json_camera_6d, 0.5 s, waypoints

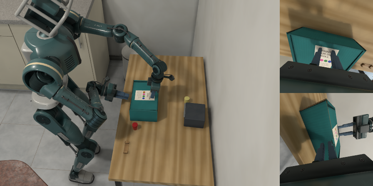R -78 21 1707, 96 25 15, 28 -63 -73, 12. L 73 4 1671, -15 65 74, -9 74 -67, 30. Base. Camera 1346, -3 -68 -74
{"right": {"position": [-0.078, 0.021, 1.707], "rotation": [0.084, -0.738, 0.669, 0.278, -0.628, -0.727], "gripper": 0.012}, "left": {"position": [0.073, 0.004, 1.671], "rotation": [0.985, 0.162, 0.052, -0.087, 0.741, -0.666], "gripper": 0.030}, "base": [0.000, 0.000, 0.000]}

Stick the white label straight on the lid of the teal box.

{"right": {"position": [-0.069, 0.023, 1.709], "rotation": [0.083, -0.739, 0.668, 0.279, -0.626, -0.728], "gripper": 0.012}, "left": {"position": [0.072, 0.006, 1.673], "rotation": [0.985, 0.162, 0.053, -0.086, 0.742, -0.664], "gripper": 0.030}, "base": [0.000, 0.000, 0.000]}
